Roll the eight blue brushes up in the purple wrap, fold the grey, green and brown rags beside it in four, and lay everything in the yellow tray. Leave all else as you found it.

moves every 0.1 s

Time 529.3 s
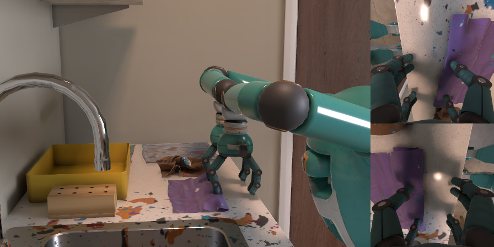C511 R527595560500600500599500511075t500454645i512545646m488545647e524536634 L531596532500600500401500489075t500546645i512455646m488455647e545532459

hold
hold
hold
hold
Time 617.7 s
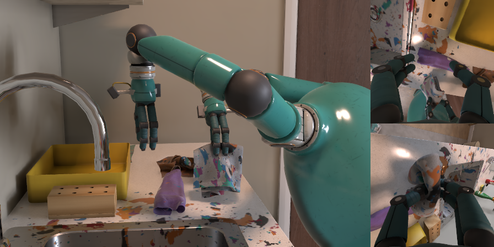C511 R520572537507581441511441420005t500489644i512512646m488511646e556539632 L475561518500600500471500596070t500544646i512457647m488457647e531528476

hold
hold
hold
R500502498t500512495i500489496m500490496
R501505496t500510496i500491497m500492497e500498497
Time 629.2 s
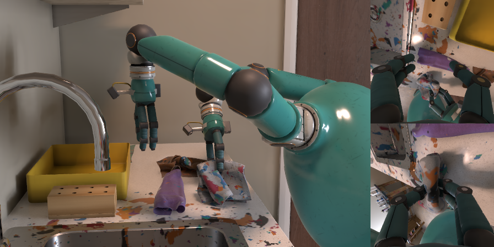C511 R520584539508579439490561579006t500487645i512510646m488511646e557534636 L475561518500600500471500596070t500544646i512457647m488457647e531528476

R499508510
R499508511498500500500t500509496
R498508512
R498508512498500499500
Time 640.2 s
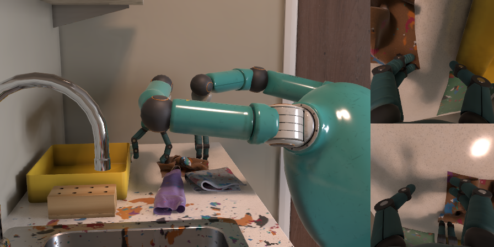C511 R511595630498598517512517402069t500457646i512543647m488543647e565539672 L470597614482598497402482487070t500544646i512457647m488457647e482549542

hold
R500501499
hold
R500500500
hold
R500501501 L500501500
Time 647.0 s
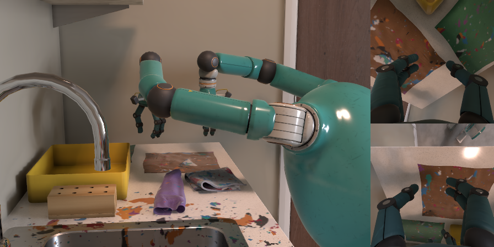C511 R518578643499600507513507401055t500464646i512535646m488535647e576533686 L468579632495600504426493567055t500537645i512465647m488464647e485543561

R501494484 L508494491498517498500e500490492
R501495485498500499500t500501500 L508495492499516498500t500497500i500502500m500503500e500492490
R500498487498500499500t500504500i500497500m500497500 L508498491499515498500t500496500i500503500e499497491
R499498488498500500500t500502500i500498500 L507498492499515499500t500498500i500502500
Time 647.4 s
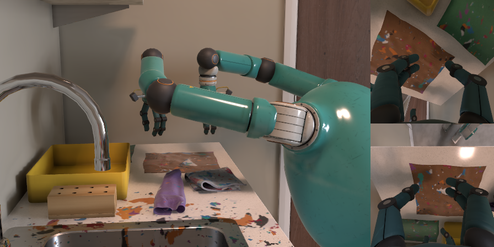C511 R518576637500600503513503401052t500465646i512534646m488534647e574532683 L471577629498600503445496583051t500534645i512466647m488466647e485540557

R500502490498500500500t500504499i500497500m500497499 L507503492498516499500t500495499i500505499m500505499
R500500490t500500499i500499500m500499500 L507500493498516499500t500501500i500501500m500501500e500493492
R500502490499500500500t500499500 L507502492498516500500t500501500i500499500m500499500e501492491
R500502491498500500500 L506501492499515500500e501498492
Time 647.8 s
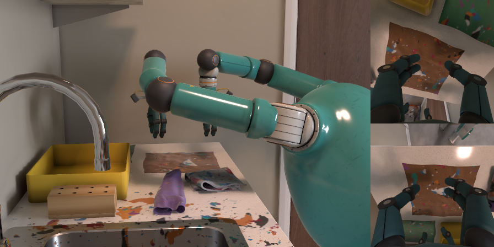C511 R518576633500600501513501401050t500466645i512533646m488533647e572533681 L474578625499600501467499594049t500534645i512468646m488468647e484538554

R499501491 L506501493499514499500m500499500
R499502492499500499500 L506502494499513499500
R500501494 L505501495499511500500
R500501495499500500500 L504501496499508500500
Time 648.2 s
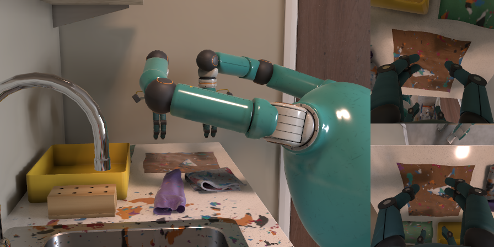C511 R518577629500600500513500401050t500465645i512533646m488533647e571533679 L477578623500600500485500599050t500534645i512467646m488467647e484539551

L502501498499504499500
hold
R500500500 L500500500500500500500
hold
R500501500i500501500m500501500 L500501500t500501500i500499500m500499500
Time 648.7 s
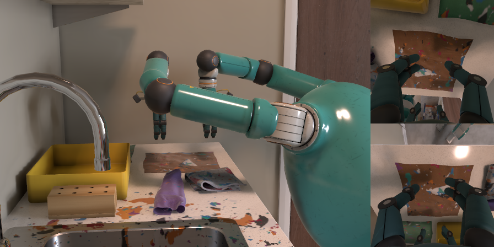C511 R518577629500600499513499401050t500465645i512533646m488533647e571533679 L477579622500600499487501599050t500534645i512467646m488467647e484539551

R499506499500501500500 L500506500500501500500
R498512498500502500500 L500512500500502500500
R497518497500502500500 L499518500500502500500
R497522496500502500500 L499522499500502500500
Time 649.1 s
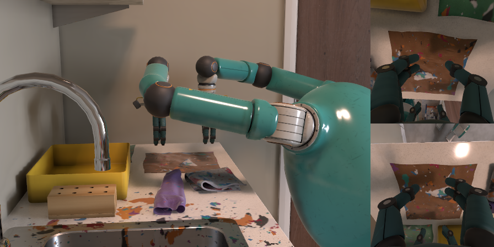C511 R517583628500600499511499401051t500465645i512533646m488534647e570536679 L477585622500600499489501599051t500535645i512466646m488467647e484541550

R497523496500502500500 L499523499500502500500
R496523497500502500500 L500523499500502500500
R497522497500502500500 L500521499500502500500
R498518498500502500500 L500519499500502500500
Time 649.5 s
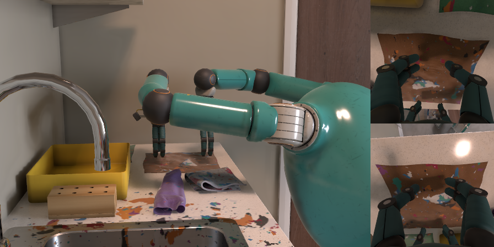C511 R515593627501600500507499400051t500465645i512533646m488534647e568542679 L477594622500600499492501600051t500535645i512466646m488467647e483546549

R499512499 L500514500
R499508499 L500509500
R500506500 L500506500
R500506500 L500505500
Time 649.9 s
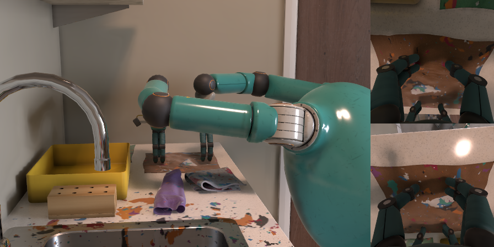C511 R515597626500600499507499400051t500465645i512533646m488534647e567544679 L477598621500600499493501600051t500535645i512466646m488467647e482548548

R500505500e501499501 L500504500
R500504500 L500504500
hold
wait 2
L500500500
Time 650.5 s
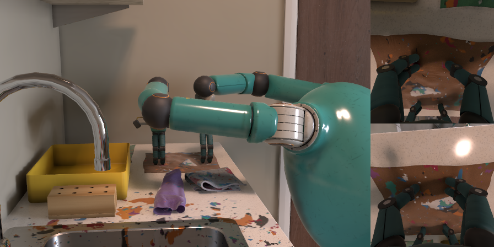C511 R515598626500600499507499400051t500465645i512533646m488534647e568544679 L477600622500600499493501600051t500535645i512466646m488467647e482548548

R500502500 L500502500
R500503500 L500503500
R501503500 L500503500
R500504500t500499500 L500504500
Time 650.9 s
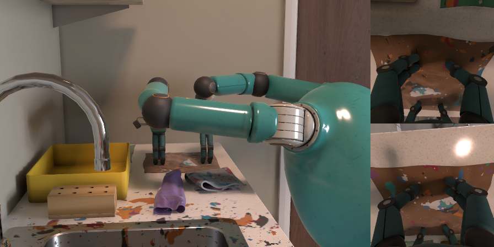C511 R515599626500600500507500400051t500465645i512533646m488533647e568544679 L477600622500600499493501600051t500535645i512466646m488467646e482549548

hold
R500503501t500503500i500498500m500498500 Lt500498500i500502500m500502500
Rt500508499i500494499m500494499 L500504502t500492499i500506500m500505500
R500503502t500513497i500491498m500490498 Lt500487498i500509499m500509499
R500503503t500513497i500490498m500489498 L499503502t500487497i500510498m500511498
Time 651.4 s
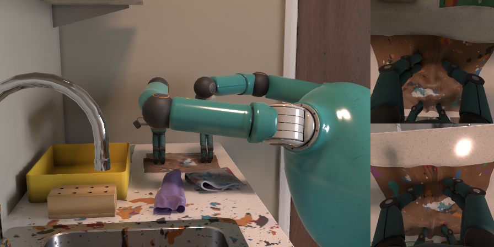C511 R515599627500600500507500400035t500475643i512527645m488527645e568544679 L477600622500600499493501600036t500525644i512472645m488472645e482549549

R500502503t500511498i500491499m500491499 L499503503t500489498i500510499m500510499
R500502503i500493500m500493500 L500502503m500508499
R500502503t500505500i500494500m500494500 L500502503t500496500i500506500
R499502503t500502501i500497501m500497501 L500503503t500499501i500503501m500503501
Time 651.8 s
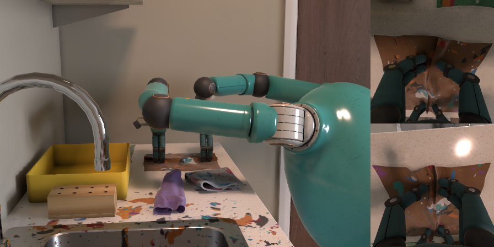C511 R515599628500600499507499400018t500483642i512518644m488518644e568545680 L477600623500600499493501600019t500517642i512481644m488481644e482549550

R499503503t500500502 L500503503t500501501i500501501m500501501
R500503503t500498502 Lt500504502i500498502m500498502
R500503504m500500501 L499504502t500506503i500496502m500496502
R499503504t500496502i500502501m500502501 L499504503t500507503i500495502m500495502
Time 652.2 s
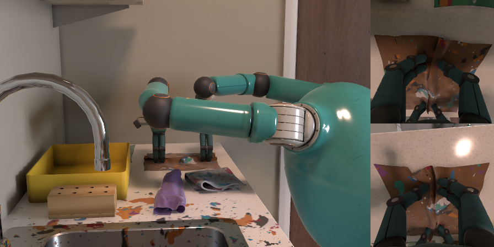C511 R515599628500600499507499400017t500484643i512518645m488518645e568545680 L477600624500600499493501600023t500520644i512480646m488480646e482549551

R499503504500500500500t500495502m500502501 L499504503t500501501i500499501m500499501
R499504504t500494503i500502502m500502502 L499504503t500495499i500505499m500504499
R499504504t500498501i500500501m500501500 L500504503t500490497i500509498m500509498
R500504504t500504499i500496499m500496499 L500504503t500489496i500509497m500509497
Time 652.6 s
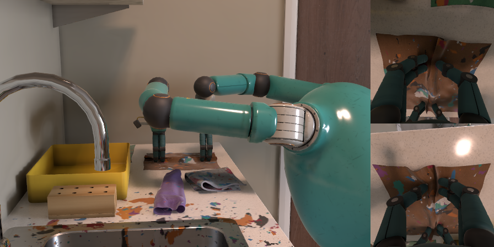C511 R515599630500600499507499400020t500483644i512520646m488520646e569545681 L477600625500600499493501600012t500514643i512485645m488484645e482549552

R500503504t500510497i500491498m500491498 Lt500492497i500507498m500508498
R500503503t500510497i500491498m500491498 L499503502t500494498i500505499
R500502503t500508497i500493498m500493498 L500502503i500504500m500504500
R499502503t500506499i500495499m500494499 L500502503t500497500i500503500m500503500
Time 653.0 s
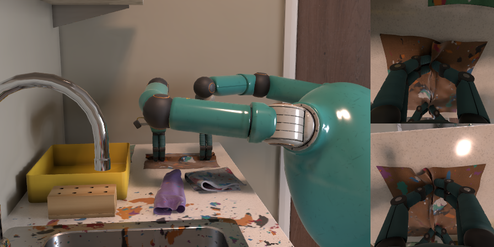C511 R515599631500600499507499400000t500493641i512511644m488511644e569545682 L477601626500600499493501600000t500507641i512491643m488491643e483549553

R499502503t500504499i500496499 L499503502t500497500i500503500m500503500
R500502503t500503499i500496499m500496499 L499503502i500503500m500503500
R500503503t500504499i500495499m500495499 L500504503t500496499i500503500m500504500
R499503503 L500504503
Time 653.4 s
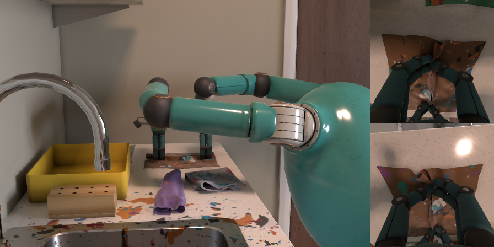C511 R515599631500600499507499400000t500494642i512509644m488509644e570545682 L477601627500600499493501600000t500507642i512492644m488491644e483549554

R499503504 L499504503i500504499m500505499
Rt500505499i500495499m500495499 Lt500495498
R500503503t500505498 L499504502
hold
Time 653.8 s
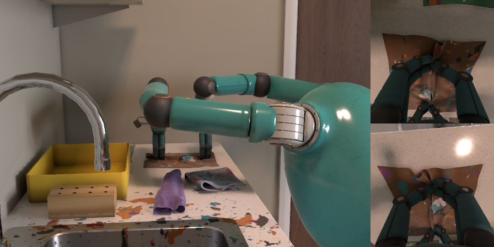C511 R515599632500600499507499400000t500494642i512509645m488509645e570545682 L477601628500600499493501600000t500507642i512493644m488491644e483549554

Rt500506498i500494498m500494498
hold
hold
Ri500493498m500493498
hold
Rt500506497
Rt500507497
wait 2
R500500502 L500500501
R500496502 L500495501
R499490501i500493498 L499490501i500504499m500505499
